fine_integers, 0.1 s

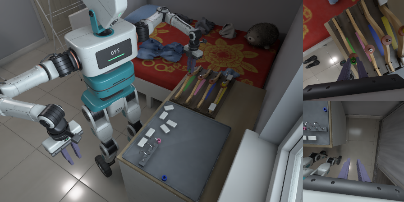R 399 -403 1029, 0 0 -100, 17 -99 0, 26. L 228 518 915, 0 0 -100, 100 -8 0, 22. Base. Camera 934 -447 1772, -54 46 -70, 66 75 -2
39889,-40342,102871,-31278,-2692,29,2609,22762,51825,91479,23038,21309,16,2217,0,0,0

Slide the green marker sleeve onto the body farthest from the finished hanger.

39883,-40352,102869,-31278,-2693,30,2609,22752,51922,91079,23034,21311,54,0,-1,-6,-2
